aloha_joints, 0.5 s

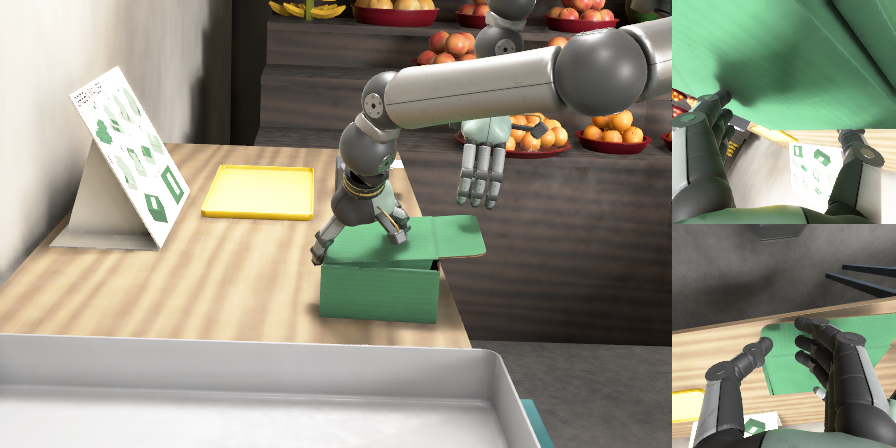R joints 111 16 -115 117 -63 5 100, 446 -31 929, 9 4 -100, 2 100 4, 25, tips 0 -22 145, 23 21 147, 0 21 147, -23 20 147. L joints 79 35 -94 75 -48 25 -12, 630 72 876, 3 -67 -74, 83 42 -35, 120, tips 0 70 145, 23 -66 147, 0 -68 147, -23 -68 147. Torso joints 727. Base. Camera 635 1555 1309, 2 -96 -27, -100 -3 4
[1.377, 0.618, -1.644, 1.305, -0.830, 0.436, -0.204, 0.95, 0.000, 0.070, 0.145, 0.023, -0.066, 0.147, 0.000, -0.068, 0.147, -0.023, -0.068, 0.147, 1.942, 0.277, -2.008, 2.035, -1.091, 0.081, 1.744, 0.20, 0.000, -0.022, 0.145, 0.023, 0.021, 0.147, 0.000, 0.021, 0.147, -0.023, 0.020, 0.147, 0.727, 0.000, 0.000, 0.000]

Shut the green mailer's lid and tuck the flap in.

[1.376, 0.620, -1.643, 1.309, -0.829, 0.431, -0.204, 0.94, 0.000, 0.068, 0.145, 0.023, -0.063, 0.148, 0.000, -0.068, 0.146, -0.023, -0.068, 0.147, 1.858, -0.045, -1.979, 1.719, -1.112, 0.203, 1.777, 0.20, 0.000, -0.022, 0.145, 0.023, 0.021, 0.147, 0.000, 0.021, 0.147, -0.023, 0.020, 0.147, 0.727, 0.000, 0.000, 0.000]
